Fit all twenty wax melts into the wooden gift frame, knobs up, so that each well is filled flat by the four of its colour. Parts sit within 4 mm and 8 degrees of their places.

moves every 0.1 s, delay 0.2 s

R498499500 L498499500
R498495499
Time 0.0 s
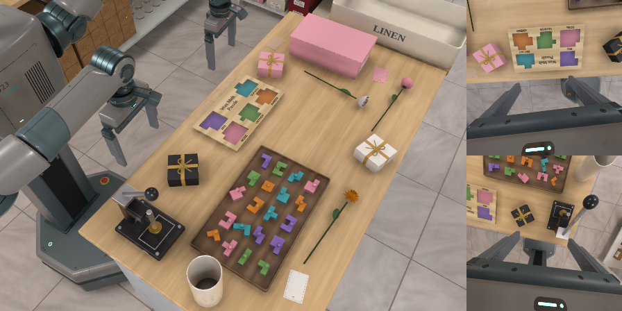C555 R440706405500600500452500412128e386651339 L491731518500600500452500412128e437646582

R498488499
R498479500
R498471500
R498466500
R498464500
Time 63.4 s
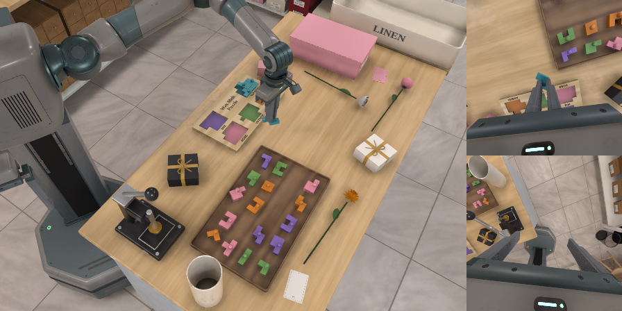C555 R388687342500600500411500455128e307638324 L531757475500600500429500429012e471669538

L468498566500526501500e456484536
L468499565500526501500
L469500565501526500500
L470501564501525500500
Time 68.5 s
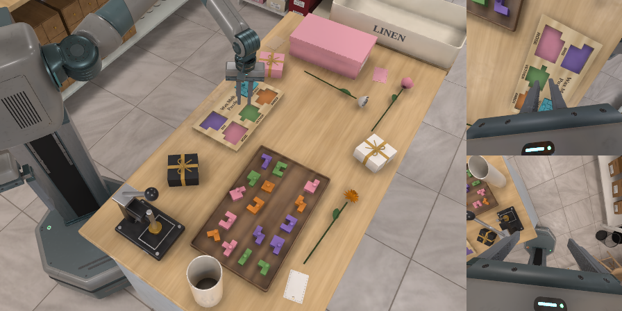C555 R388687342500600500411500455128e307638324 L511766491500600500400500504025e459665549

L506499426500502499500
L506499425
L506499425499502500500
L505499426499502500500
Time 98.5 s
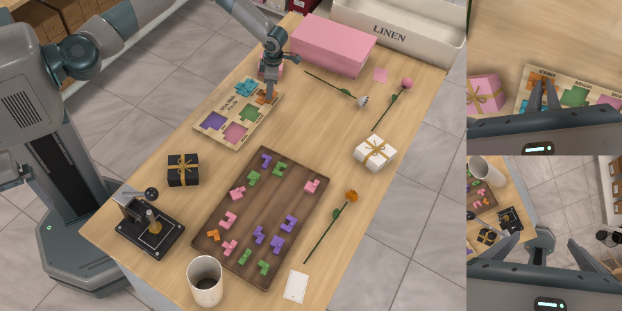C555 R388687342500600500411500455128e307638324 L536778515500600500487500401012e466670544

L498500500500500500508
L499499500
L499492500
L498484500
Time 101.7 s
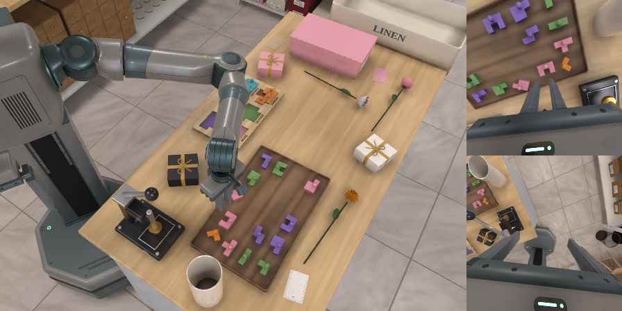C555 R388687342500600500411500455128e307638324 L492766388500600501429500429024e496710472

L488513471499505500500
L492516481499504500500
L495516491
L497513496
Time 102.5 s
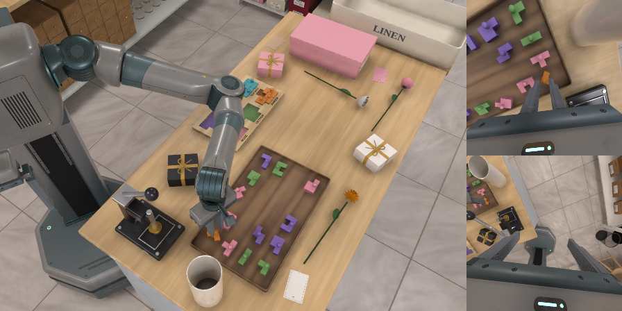C555 R388687342500600500411500455128e307637324 L488774375500600500424500435024e495716460

L499500501
L499504501
L498509501500500499496
L498512501
L498512501
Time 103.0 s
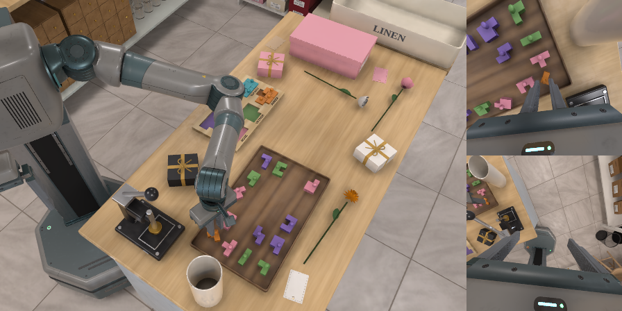C555 R388687342500600500411500455128e307638324 L488775375500600500424500435021e494717460

L499509500500500500500
L499506500
hold
L498500501500500500488
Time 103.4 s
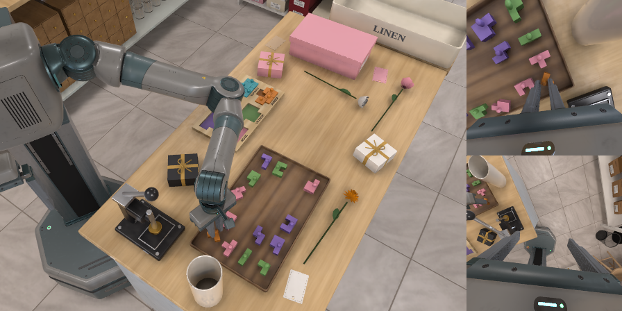C555 R388687342500600500411500455128e307638324 L488779375500600500424500435020e494718460

hold
L499499501
hold
L499499501500500500495
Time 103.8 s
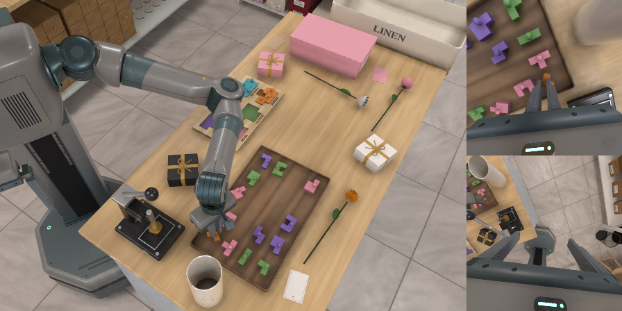C555 R388687342500600500411500455128e307638324 L487779375500600500424500435012e494718460

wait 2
L499492500
L499484500
L499470501500497500500
L499458504500492500500
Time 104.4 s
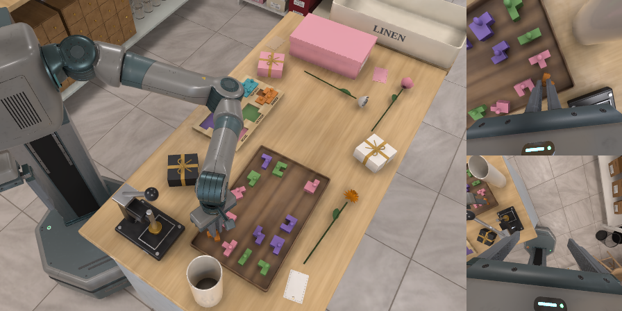C555 R388687342500600500411500455128e307638324 L488778375500600500424500435012e494718460

L501447513500485500500
L505443524500478500500
L509452541500474500500
L514466557500471500500
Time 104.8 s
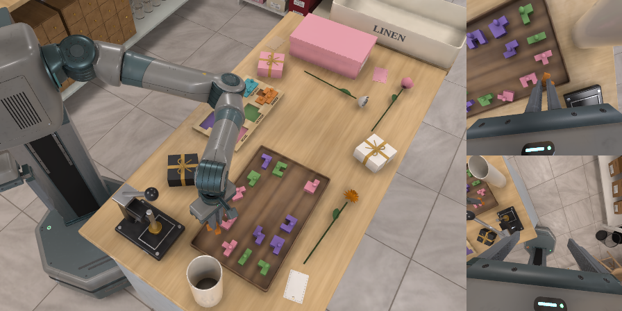C555 R388687342500600500411500455128e307638324 L488763379500600500434500425012e496712462

L516481567500471500500
L517491572500471500500
L517496573501471500500
L518498574501470500500
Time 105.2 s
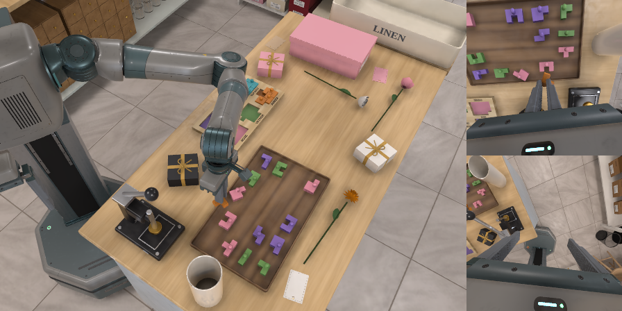C555 R388687342500600500411500455128e307638324 L494755398500600499461499408012e497705482

L518498573501470500500
L518498574500470500500
L518498574500471500500
L518497574500471500500e470449562
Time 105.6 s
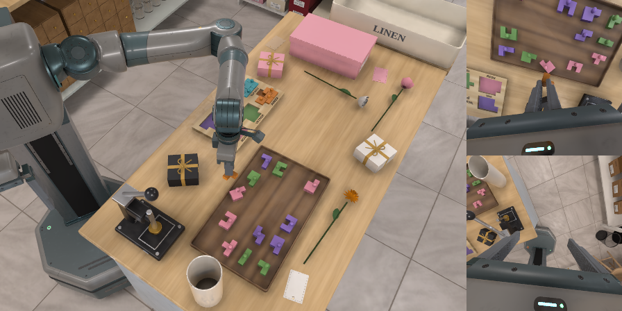C555 R388687342500600500411500455128e307638324 L500755421500600500493500400012e492692506

L518497574500471500500e467453556
L518498574500470500500
L518498574500470500500
L518498574500470500500
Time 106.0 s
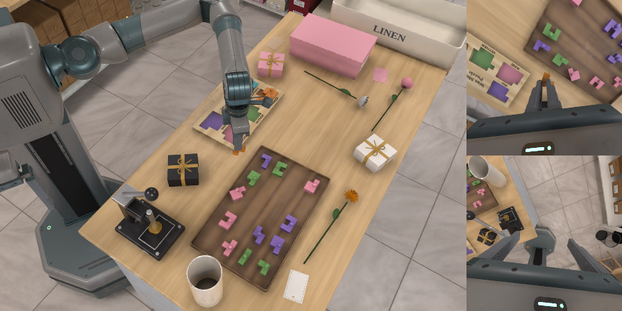C555 R388687342500600500411500455128e307638324 L506755445500600500526500403012e481675526

L518498574500471500500
L518498574500471500500
L518498575501471500500e467477528
L518498574501470500500e470484525
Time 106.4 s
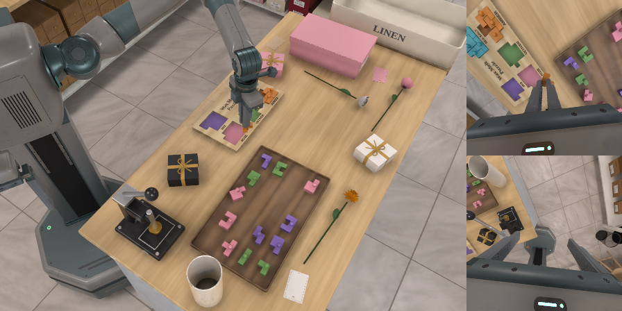C555 R388687342500600500411500455128e307638324 L512755468500600500556500417012e469663538

L518498574501470499500
L518499574500470499500
L517500574500471499500
L517502572500471500500
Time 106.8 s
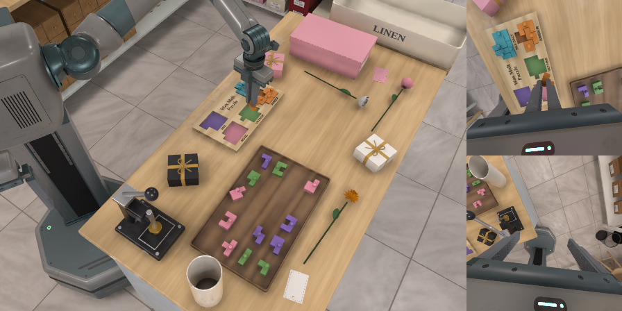C555 R388687342500600500411500455128e307638324 L518755492500600500580500440012e459658546

L516509566501473500500
L514518558501475500500
L510527543501478499500
L506532529501481499500
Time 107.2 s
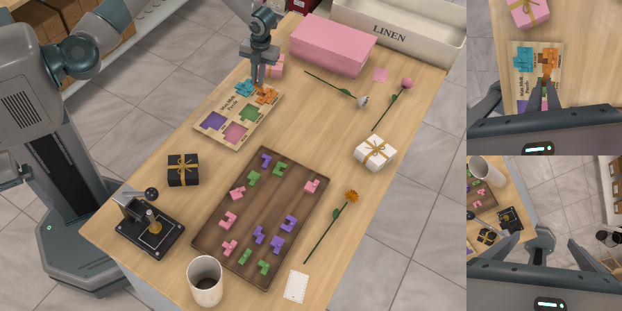C555 R388687342500600500411500455128e307638324 L524758513499600499594500467012e454657550

L503532516501485499500
L501529508501489499500
L499522504
L499515502500497500500e505510499
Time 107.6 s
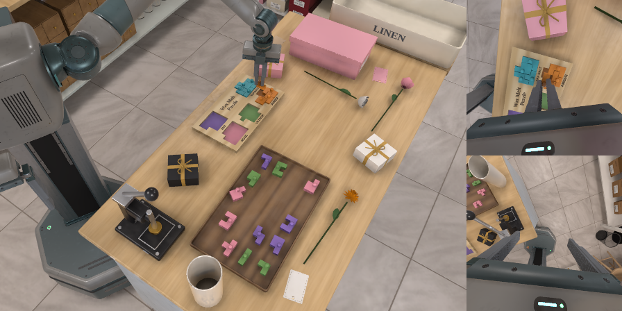C555 R388687342500600500411500455128e307638324 L526768521500600500599500485012e456660550

hold
hold
hold
L498499500
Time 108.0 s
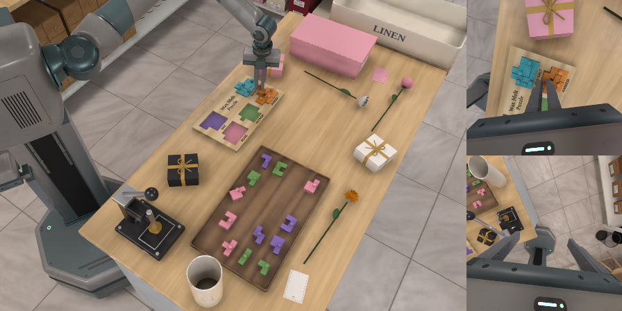C555 R388687342500600500411500455128e307638324 L526772521500600500599500488012e457662549

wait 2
L498500501
L499502501
L499505501
L499506501
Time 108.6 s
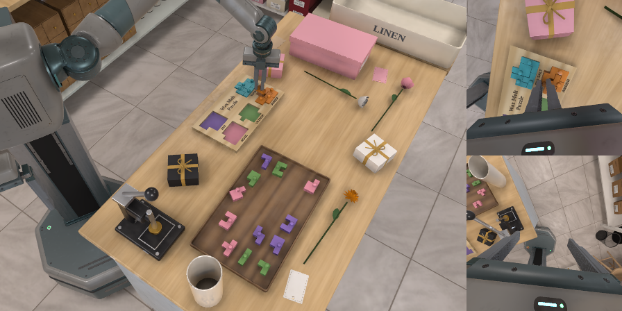C555 R388687342500600500411500455128e307638324 L526773521500600500599500488012e458662549

L498506501
L498506500
L498506500
L499506500
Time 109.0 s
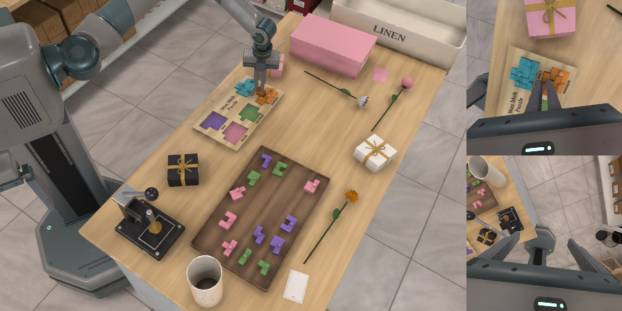C555 R388687342500600500411500455128e307638324 L526775521500600500599500488012e458663549

L499507500
L499507500
L499507500
L498506500
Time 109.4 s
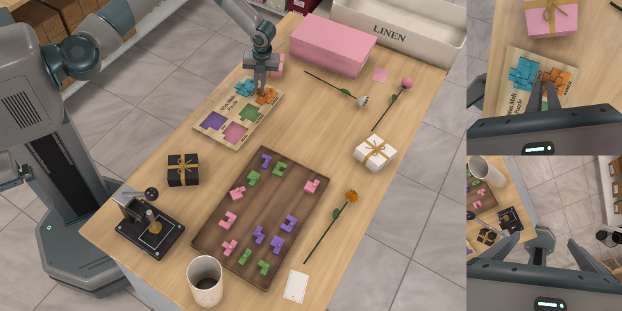C555 R388687342500600500411500455128e307638324 L526777521500600500599500488012e459664549

hold
hold
hold
L498500500500500500510
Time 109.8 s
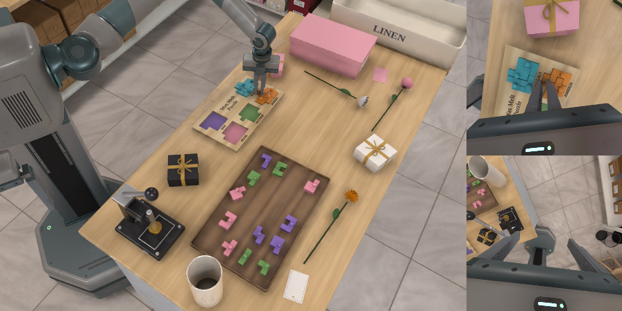C555 R388687342500600500411500455128e307638324 L526779521500600500599500488012e460665548

L499500500500500500508
L499500500
hold
L499497501
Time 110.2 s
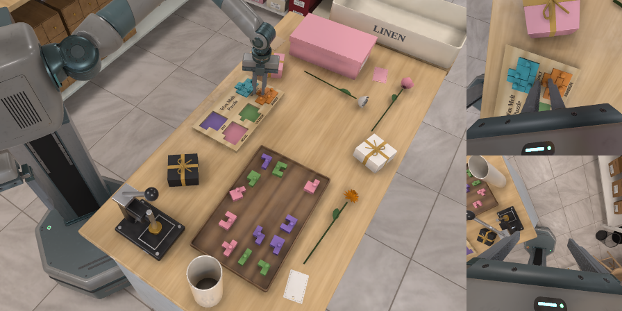C555 R388687342500600500411500455128e307638324 L526779521500600500599500488020e460665548

L499491501
L499481498
L500470492500503500500
L501465480500505500504
L504468463500508500500
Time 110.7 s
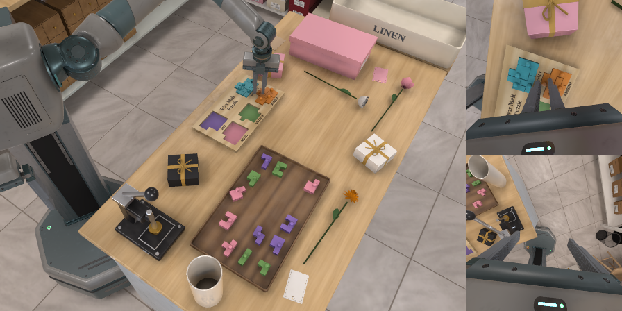C555 R388687342500600500411500455128e307638324 L526776521500600500599500488020e459663549

L507476447500509500500
L508487436500510500500
L509494431500510500500
L508498430500510500500
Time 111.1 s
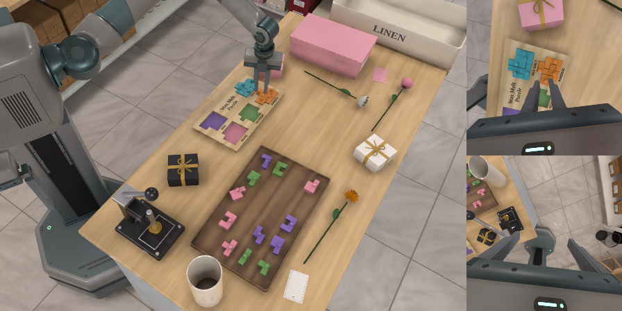C555 R388687342500600500411500455128e307638324 L528767509500600500598500479024e462661545

L509498429499510500500
L508498429499510500500
L509498429499510499500
L509499429500510499500
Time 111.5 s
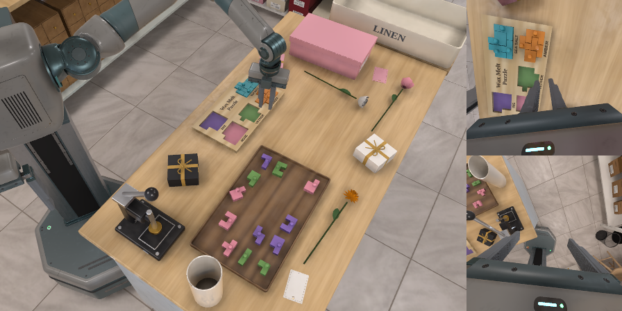C555 R388687342500600500411500455128e307638324 L531766486500600501595501468024e472667536

L509500429500510500500
L508499430500510500500
L508500433499510500500
L507500438499509499500
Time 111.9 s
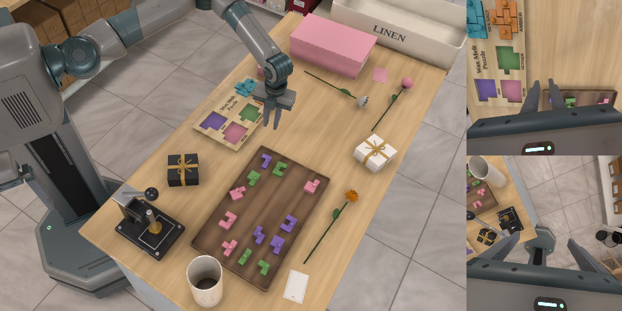C555 R388687342500600500411500455128e307638324 L535766463500600501591501458024e483677524

L506503445499508499500
L505506453500507499500
L504511462500506500500
L503515474500505500500
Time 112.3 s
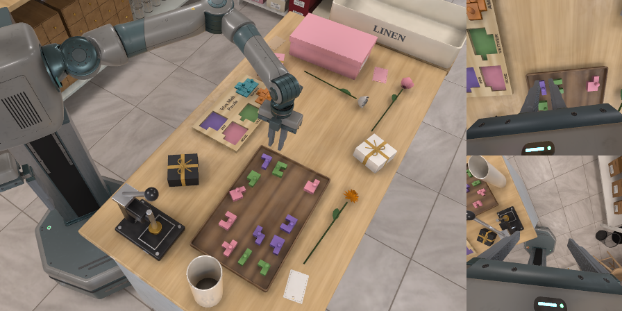C555 R388687342500600500411500455128e307638324 L537767444500600500586500449024e490689512

L501517485
L500514493500502499500
L498510498
L498505500
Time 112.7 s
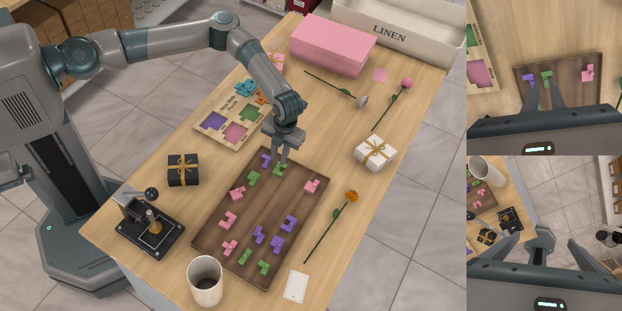C555 R388687342500600500411500455128e307638324 L539772435499600500583501445024e492694506

hold
hold
hold
hold
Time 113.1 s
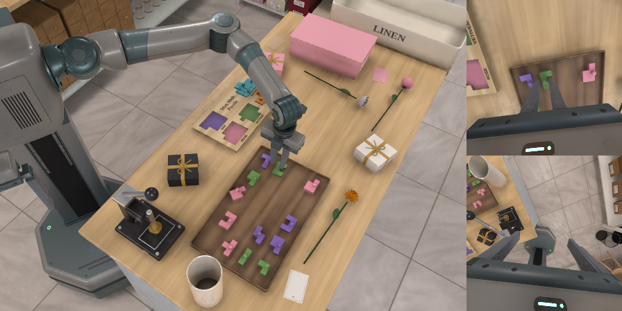C555 R388687342500600500411500455128e307638324 L539774435500600500583500444024e492695505

L499503500
L499508500500500500496
L499512500
L499513500
L499510500
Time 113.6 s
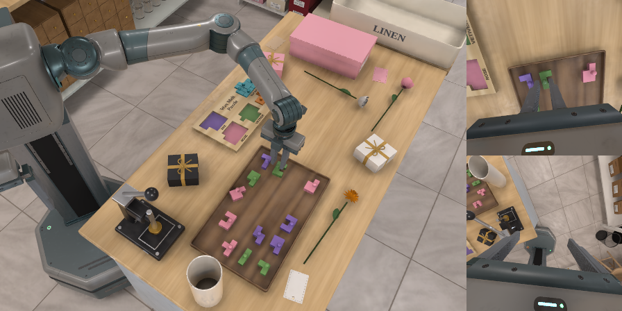C555 R388687342500600500411500455128e307638324 L539776435500600500583500444020e492695505

L499506501
L498502501
L498500501499500500488
hold
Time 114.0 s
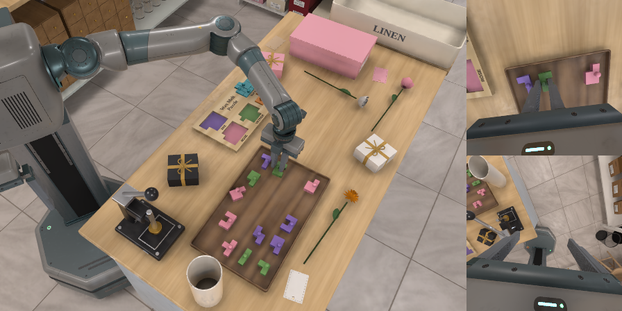C555 R388687342500600500411500455128e307638324 L539779434500600501583500444020e492696505

hold
hold
L499499500500500499495
hold
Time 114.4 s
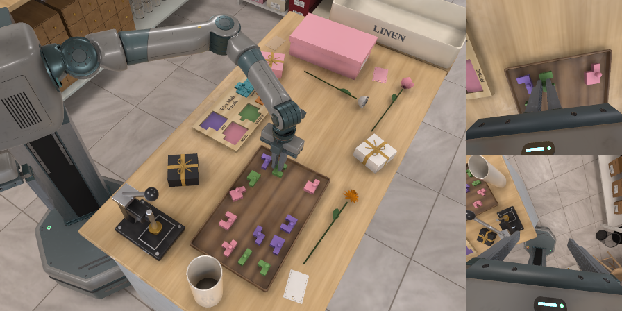C555 R388687342500600500411500455128e307638324 L539780435500600500583500444012e492696505

hold
L499499500500500500500
hold
hold
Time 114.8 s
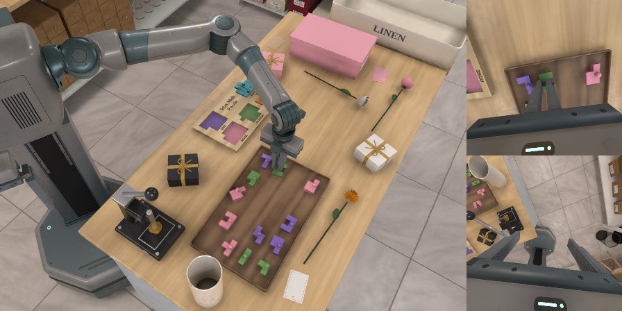C555 R388687342500600500411500455128e307638324 L539779435500600500583500444012e492696505

hold
L499493501
L499486501
L499475501500504500500
L498469501500509500500
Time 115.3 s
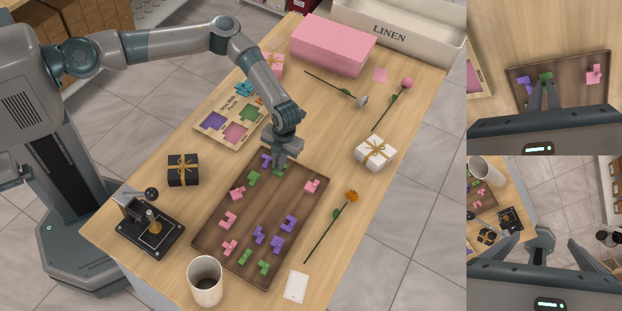C555 R388687342500600500411500455128e307638324 L539779434500600500583500444012e492696505

L497465502500520500500
L497464504500530500500
L496465508500537500500
L495467513501540500500
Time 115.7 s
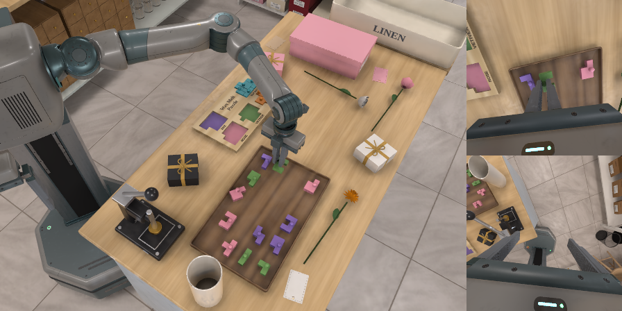C555 R388687342500600500411500455128e307638324 L539770435500600500575500434012e492693507

L494469518500541500500
L492473523500542500500
L491479528500542500500
L490485531500543500500
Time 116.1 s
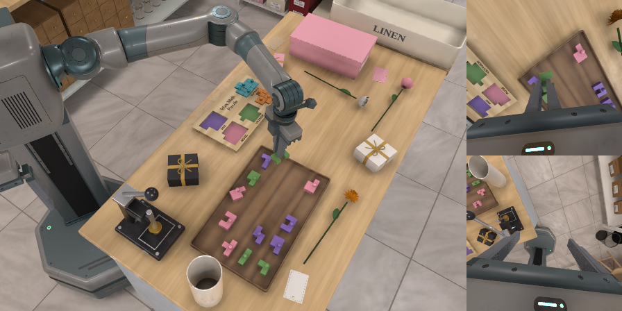C555 R388687342500600500411500455128e307638324 L538760439500600500539500408012e490688511

L489490533500543500500
L489494534501543500500
L488497534501542500500
L488498534500542500500
